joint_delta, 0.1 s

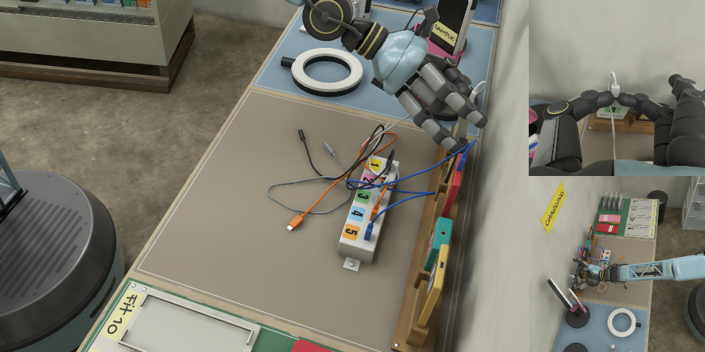R joints -35 70 -38 72 16 -16 109, 1106 187 143, 92 -6 -38, -1 -99 11, 5, tips 0 -17 160, 30 94 176, 0 11 160, -30 97 175. Torso joints 522. Camera 1022 -598 721, -23 64 -73, 94 33 -1

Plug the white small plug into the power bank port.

R526496533496429486528495t500522483i500500500m500467474r500498501
